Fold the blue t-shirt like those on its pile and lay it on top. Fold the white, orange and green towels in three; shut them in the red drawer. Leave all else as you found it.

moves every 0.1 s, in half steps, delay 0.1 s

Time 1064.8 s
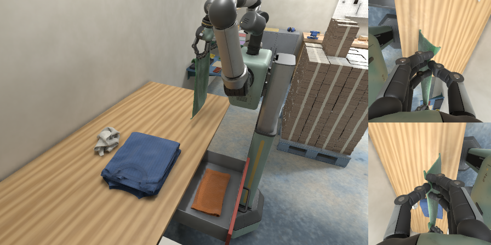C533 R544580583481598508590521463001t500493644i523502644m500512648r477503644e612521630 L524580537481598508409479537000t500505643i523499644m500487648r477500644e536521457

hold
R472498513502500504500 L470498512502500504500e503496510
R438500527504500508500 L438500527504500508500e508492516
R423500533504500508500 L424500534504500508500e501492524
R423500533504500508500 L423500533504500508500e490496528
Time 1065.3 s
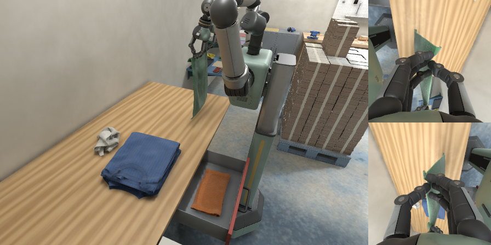C533 R537580585478597509590524463001t500493644i523502644m500512648r477503644e609520630 L518580540478597509410477537000t500505643i523499644m500487648r477500644e537521458

R428498532505500509500 L427498531504500511500
R431498529504498511500 L429498531504500511500
R432498528504498511500e471500492 L432498530505500509500
R428498532505500509500 L428500532505500509500
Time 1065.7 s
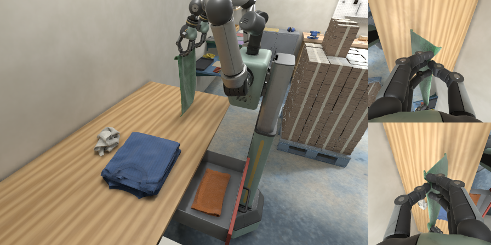C533 R520580593472595512588530464001t500493644i523502644m500512648r477503644e601521628 L500580547472595512412470536000t500505643i523499644m500487648r477500644e534520465

R428498532505500509500 L427498531504500511500
R427500531504500511500 L427498531504500511500e484502533
R428500529503500510500 L428500532505500509500e484504533
R429498531503500510500 L431498532504502508500e471512536
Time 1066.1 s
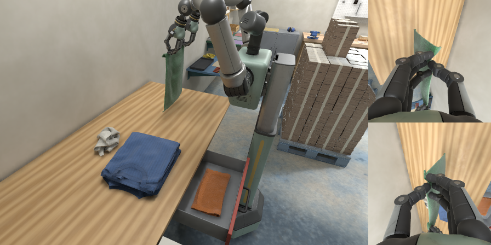C533 R503580600466593515586537465001t500493644i523502644m500512648r477503644e593521626 L483580555466593514414463535000t500505643i523499644m500487648r477500644e529521472

R429498531504500508500 L431498532502500507500
R427500531 L428500532503500505500
R428502532502500504500 L427502531503500505500
R428502529 L427502531
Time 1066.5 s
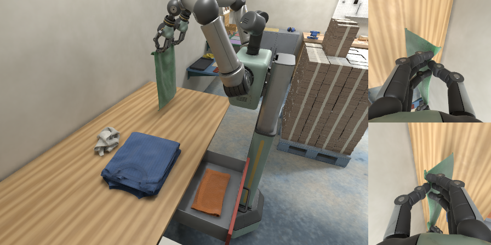C533 R486580607462591516584541466001t500493644i523502644m500512648r477503644e584523623 L466580562462591516416459535000t500505643i523499644m500487648r477500644e523523481

R428502529502500504500 L428504532502500504500
R429504531502500507500e450518476 L431504532503500505500
R431506532 L429504531502500507500
R429504531502502504500 L429504531
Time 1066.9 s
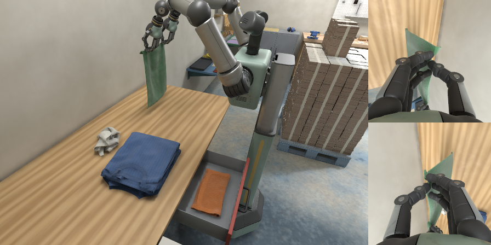C533 R471581614460590517584543466001t500493644i523502644m500512648r477503644e573527618 L451581568460590517416457534000t500505643i523499644m500487648r477500644e518527493

R427506531502500504500 L430504533502500504500
R435512527502500504500 L435512530502500504500
R472538513e466532517 L472538513
R517562495e500518554 L516564492
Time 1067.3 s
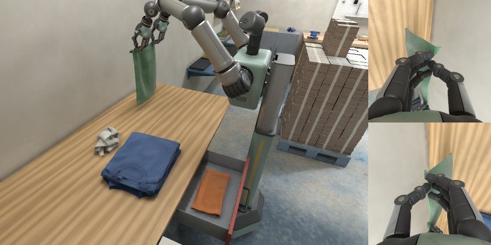C533 R453584622458589518582546467001t500493644i523502644m500512648r477503644e560534611 L433583576458589518418454534000t500505643i523499644m500487648r477500644e514534506

R545568482500500500500 L545568479501500498500
R554568477498500499500 L554568477500500497500
R552564477498500496500 L553564476498500496500
R552568477498500493500 L552568477498500493500
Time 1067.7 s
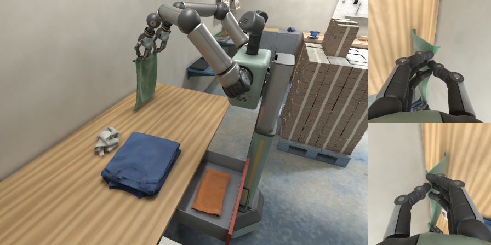C533 R459598619458589518582546466001t500493644i523502644m500512648r477503644e563536624 L439598574458589518418454534000t500505643i523499644m500487648r477500644e509535496

R553566478498500493500 L552564477498500493500
R557564477497498495500 L557564477498500493500
R558558475497500495500 L560560473498500493500
R558558475498500493500e507510521 L560560473497500495500
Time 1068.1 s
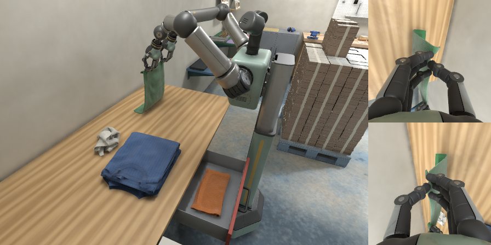C533 R470614614462591516584541466001t500493644i523502644m500512648r477503644e566539633 L450613569462591517416459534000t500505643i523499644m500487648r477500644e505537488

R558560475498500493500e503510518 L560560473497500495500e490510484
R557560477497500495500e501514521 L558558475498500493500
R557558477497500495500 L556558475498500493500
R557560477498500493500 L557560477498500493500
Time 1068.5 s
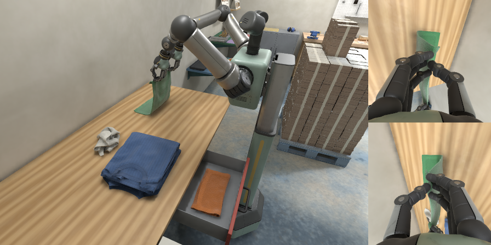C533 R483627609466593515586537465001t500493644i523502644m500512648r477503644e568541638 L463627563466593515414463535000t500505643i523499644m500487648r477500644e503540483

R557558477498500493500 L558558475497500495500
R560558473497500495500 L560558473497500495500
R558558475497500495500 L560558473498500493500
R560560476498500493500 L560558473498500493500e488518503
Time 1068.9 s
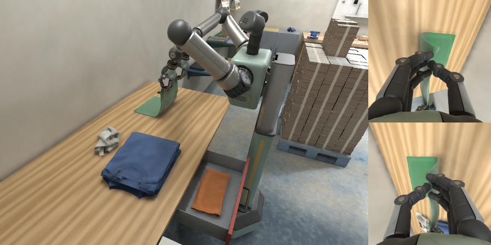C533 R495641603470595513587533464001t500493644i523502644m500512648r477503644e567545642 L476640558470594513413467536000t500505643i523499644m500487648r477500644e499544481

R560558476498500493500e486518502 L560558473498500493500e488516508
R558556475497498495500e484518500 L558558475498500493500e486520512
R560558473497498495500 L560558473498500493500
R560558476498500493500 L560556473496500492500
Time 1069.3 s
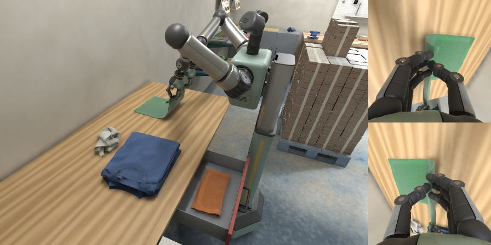C533 R508654598474596511589528464001t500493644i523502644m500512648r477503644e565549643 L489654553475596511411472536000t500505643i523499644m500487648r477500644e496547482

R558556475496500492500 L558556475496500492500
R558556475496500492500 L558556475496500492500
R560556476497500490500 L561556475496500492500
R556552475497500490500e470528489 L556552475496500492500e486528527
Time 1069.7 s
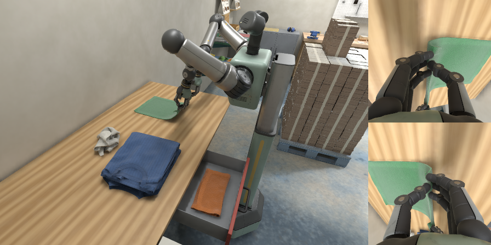C533 R521667592480598508590522463001t500493644i523502644m500512648r477503644e559555643 L502667547480598509410478537000t500505643i523499644m500487649r477500644e492554486

R537532483497500495500 L537532483
R512508494 L512508494500500497500
hold
hold
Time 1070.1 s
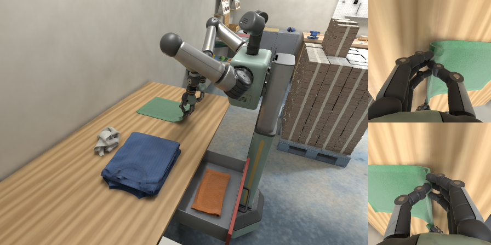C533 R529675589484598507591518463001t500493644i523502644m500512648r477503644e555559641 L509675544484598507409483537000t500505643i523499644m500487649r477500644e491557490

hold
hold
R500498500 L500498500
R499500502 L499498502
hold
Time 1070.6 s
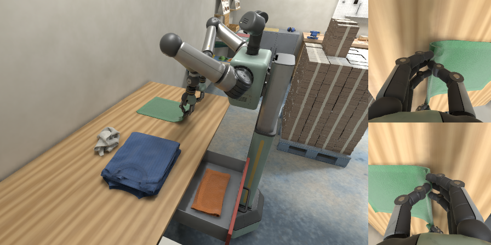C533 R529675589484598507591517463001t500493644i523502644m500512648r477503644e555559641 L509675544485599507409483537000t500505643i523499644m500487649r477500644e490558490

hold
hold
R488486506502500501500 L489488504500500503500
R473476512502500504500 L474476510501500506500
